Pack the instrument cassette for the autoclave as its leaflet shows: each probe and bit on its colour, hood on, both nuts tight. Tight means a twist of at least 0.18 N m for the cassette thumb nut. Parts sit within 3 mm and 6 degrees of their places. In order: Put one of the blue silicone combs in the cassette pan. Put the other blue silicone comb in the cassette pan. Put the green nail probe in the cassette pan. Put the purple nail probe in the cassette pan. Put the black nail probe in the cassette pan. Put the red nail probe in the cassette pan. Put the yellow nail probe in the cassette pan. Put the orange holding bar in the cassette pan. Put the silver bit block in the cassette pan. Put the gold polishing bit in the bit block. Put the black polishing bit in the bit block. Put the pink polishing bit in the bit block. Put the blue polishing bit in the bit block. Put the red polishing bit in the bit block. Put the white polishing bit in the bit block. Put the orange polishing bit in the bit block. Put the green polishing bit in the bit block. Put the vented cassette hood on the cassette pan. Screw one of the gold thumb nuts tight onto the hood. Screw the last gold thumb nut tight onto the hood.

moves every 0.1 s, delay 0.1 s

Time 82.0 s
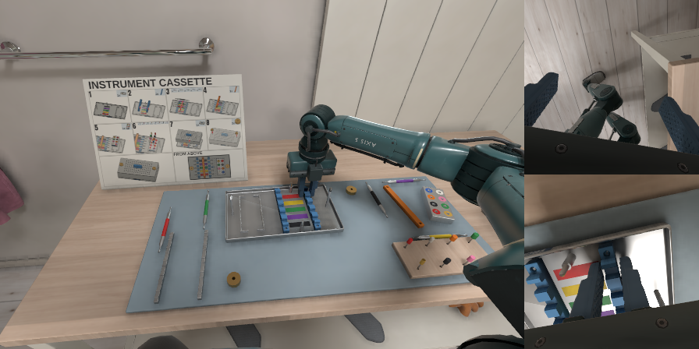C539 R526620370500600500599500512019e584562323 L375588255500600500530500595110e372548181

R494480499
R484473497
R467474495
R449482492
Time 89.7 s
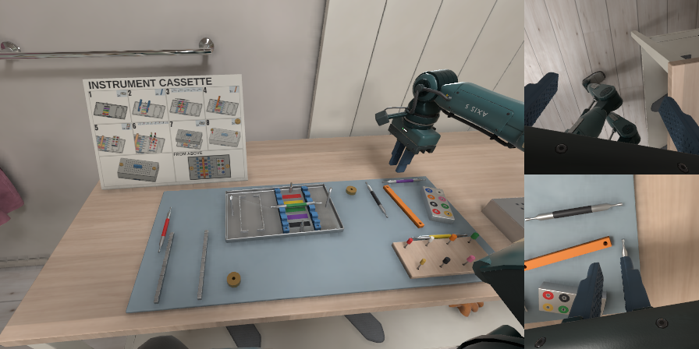C539 R591607382500600500483500599021e606550308 L375588255500600500530500595110e372548181

R530522510
R515520506
R505513503
hold
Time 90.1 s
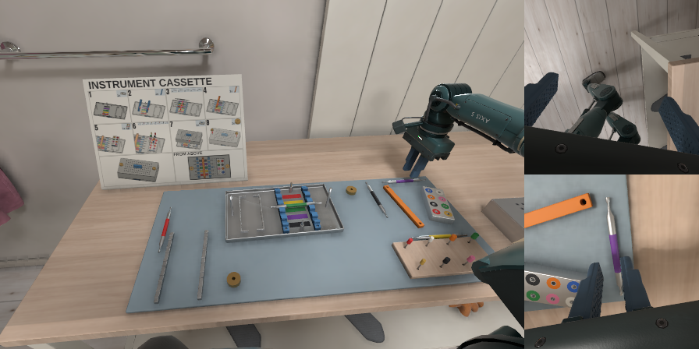C539 R600614385499600500482500598021e604552310 L375588255500600500530500595110e372548181

hold
hold
R499511501500505500500
R498521503500509500500
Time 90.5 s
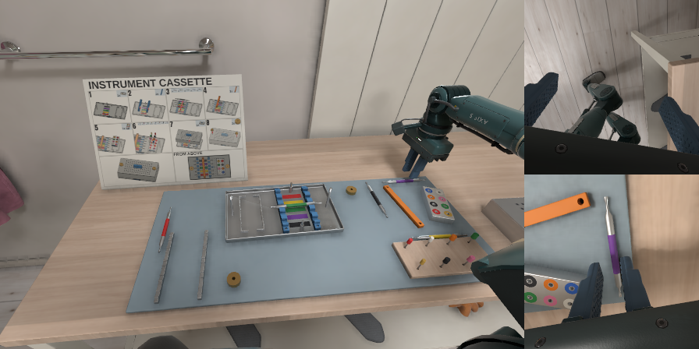C539 R600616385500600500485500599021e604552310 L375588255500600500530500595110e372548181

R498522502500506500500
R499516501501502500479
R501508500
hold
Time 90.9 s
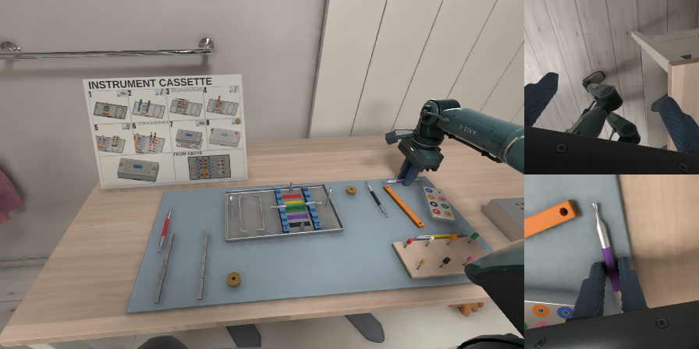C539 R600623385500600501491499600009e603555311 L375588255500600500530500595110e372548181

R500501500
R500500500
R497492499
R492482497
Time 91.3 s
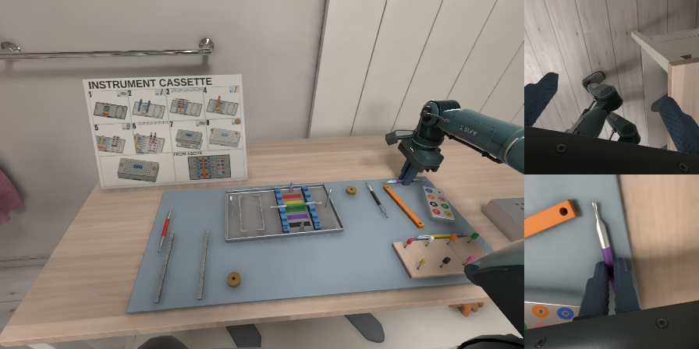C539 R599622385500600501491499600008e603554311 L375588255500600500530500595110e372548181

R479476492
R464475485499500500500
R452478480
R444480478
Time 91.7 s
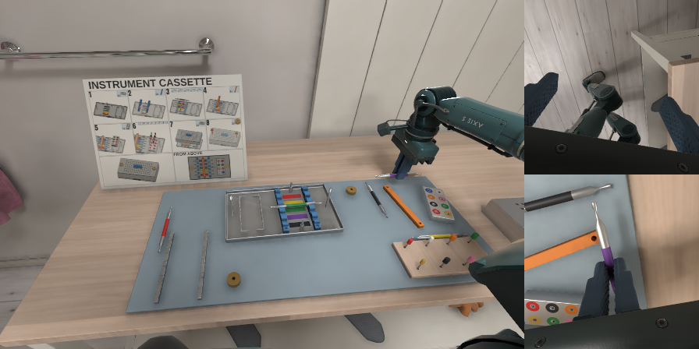C539 R585612379500600500491500600008e607551307 L375588255500600500530500595110e372548181

R440482476500499500500
R440483475
R440484475
R440484476499500501500
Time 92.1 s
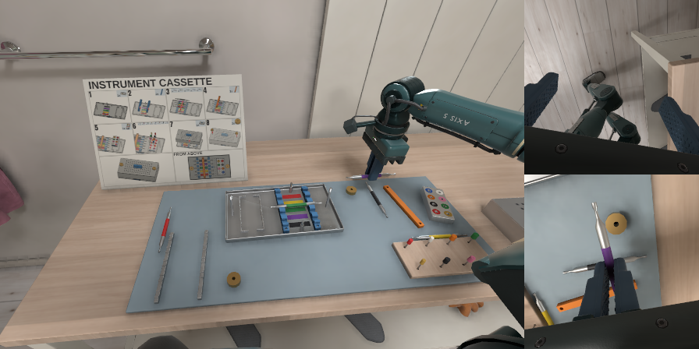C539 R560604369501600501490499599008e606551309 L375588255500600500530500595110e372548181

R439483476499499501500e482500518
R440485476e479499520
R440492476e473501523
R443502476
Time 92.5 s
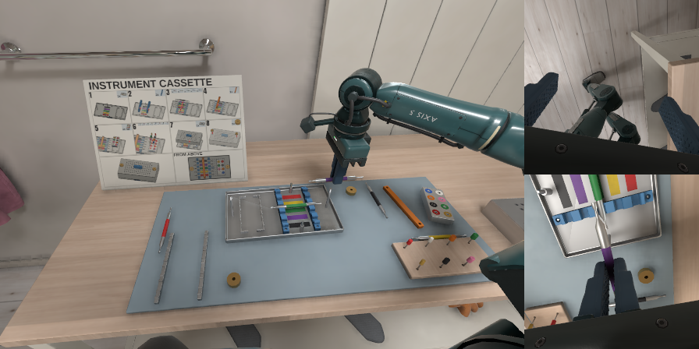C539 R533599358500600501489499599008e596551317 L375588255500600500530500595110e372548181

R455520481
R469535488500499500500
R484536494
R494528498
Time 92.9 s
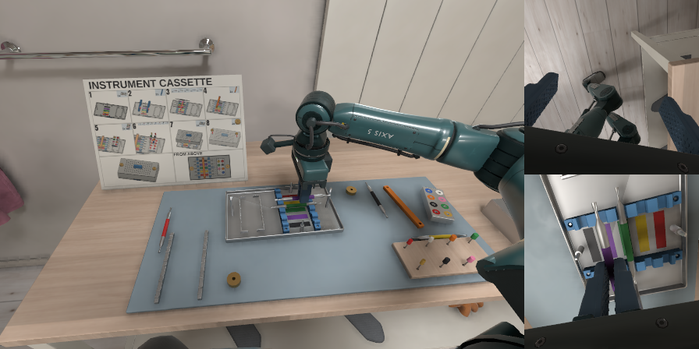C539 R519610352501600500488500599008e588557322 L375588255500600500530500595110e372548181

R499515499
hold
hold
hold
R500504501
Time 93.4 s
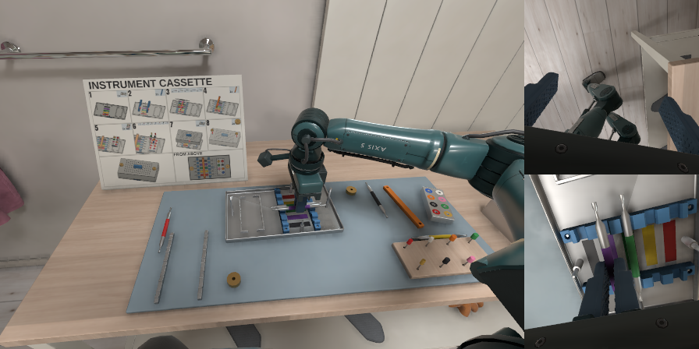C539 R518614351500600501488500599008e588558322 L375588255500600500530500595110e372548181

R500508501
R500508500
R500507500
R500508500
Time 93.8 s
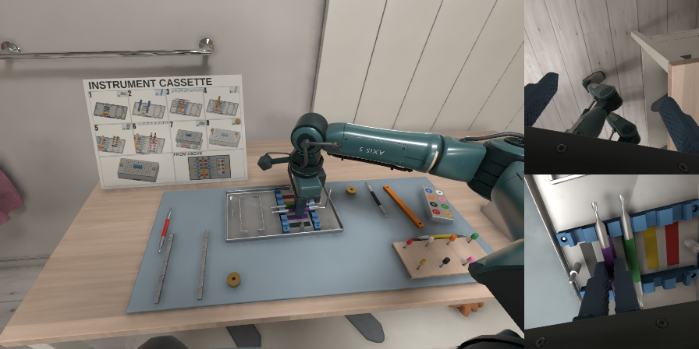C539 R518617352500600500488500599008e588560322 L375588255500600500530500595110e372548181

R500509500
hold
hold
hold
R500502500499500500510
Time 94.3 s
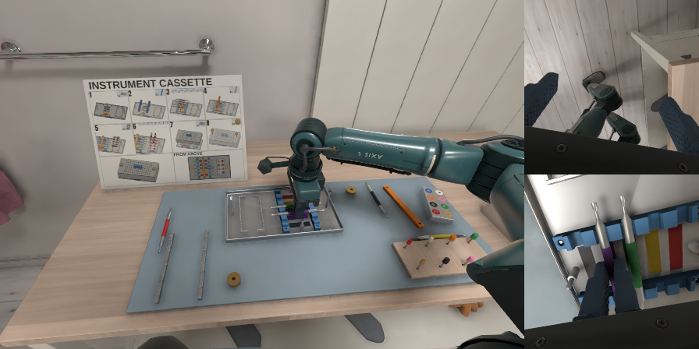C539 R518619352500600501488499599008e587560322 L375588255500600500530500595110e372548181

R500502500499500500506
hold
hold
R500496500500501500507
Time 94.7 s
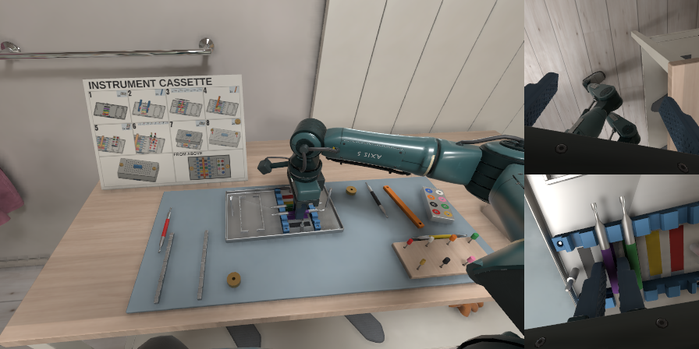C539 R518620352500600500488500599014e587560322 L375588255500600500530500595110e372548181

R500488500
R503476500500506500500
R506464502500515500500
R519461504500526500500
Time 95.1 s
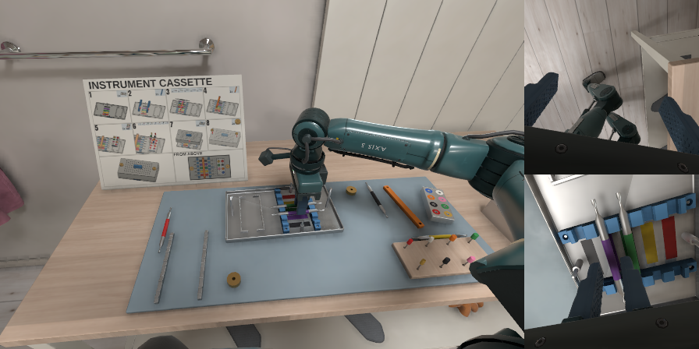C539 R520610352500600500499500600021e589557322 L375588255500600500530500595110e372548181

R538466508500536500500
R553480511500544500500
R559497512500547500500
R561509512500548500500
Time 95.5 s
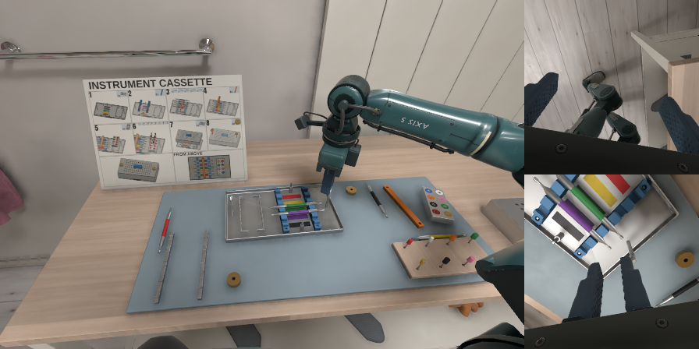C539 R540601356500600500558500581021e601552313 L375588255500600500530500595110e372548181

R561514512500548500500
R559517512500545500500
R554520512500538500500
R543521509500529500500
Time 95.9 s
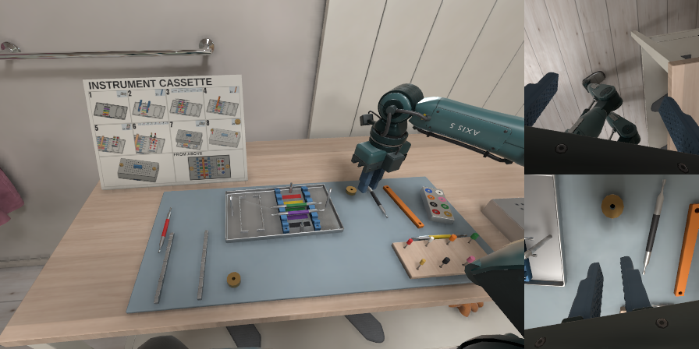C539 R566608362499600500596501528021e611550302 L375588255500600500530500595110e372548181

R527521505500518499500
R513515503500509499500
R505507502
R501502500500501500500
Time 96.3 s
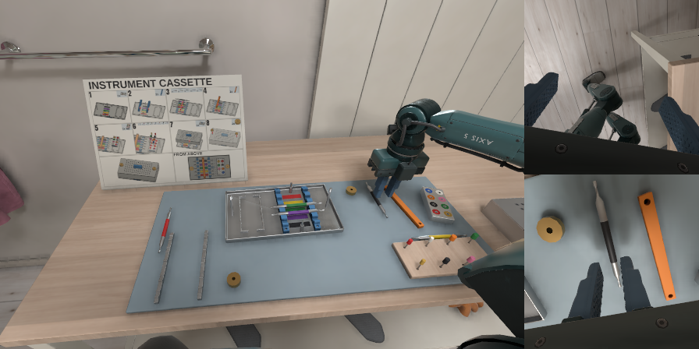C539 R574615363500600500600500510021e613550300 L375588255500600500530500595110e372548181

hold
hold
R499510500
R499521500
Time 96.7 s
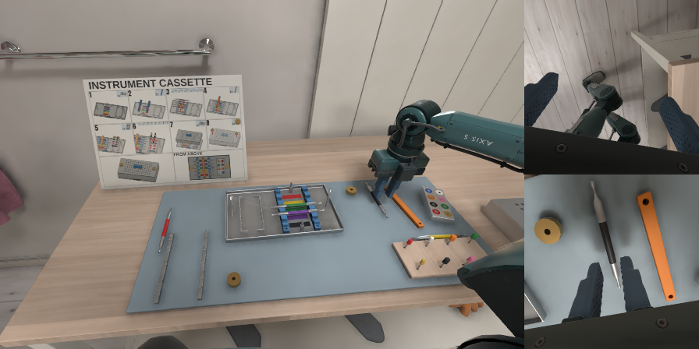C539 R573616363500600500600500509021e613550300 L375588255500600500530500595110e372548181

R500522500
R500516500501500500479
R500508500
hold
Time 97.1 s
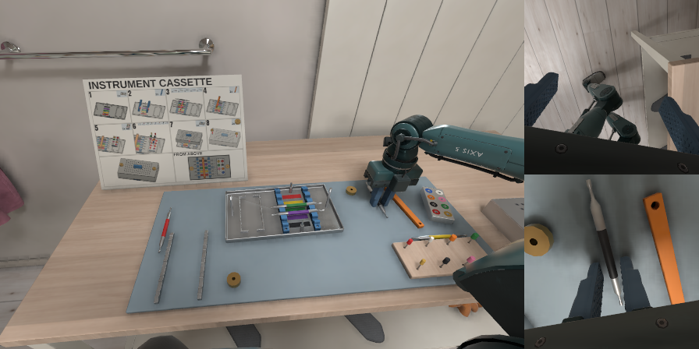C539 R573623363500600500600500509011e612552300 L375588255500600500530500595110e372548181

hold
hold
hold
R499499500
R498491499500497500500
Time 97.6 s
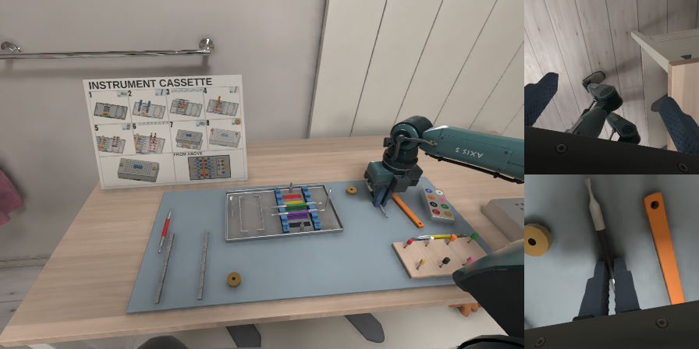C539 R573623363500600500600500509008e612552300 L375588255500600500530500595110e372548181

R494480498500492500500
R481470494500483500500
R467465489500473500500e497493506
R457468486499465500500
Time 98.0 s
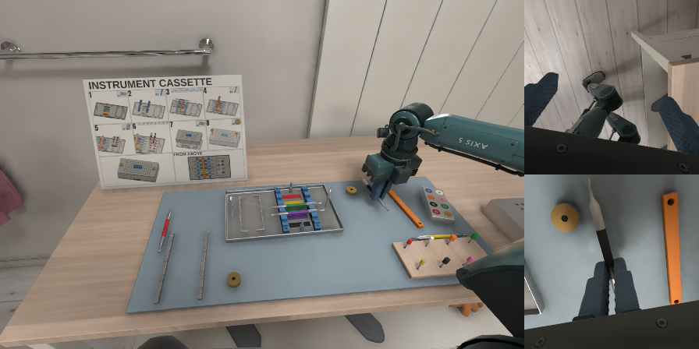C539 R565612360500600501594500534008e612550301 L375588255500600500530500595110e372548181

R452473484499460500500
R451478483500458500500
R451481483500458500500
R449486483499459500500
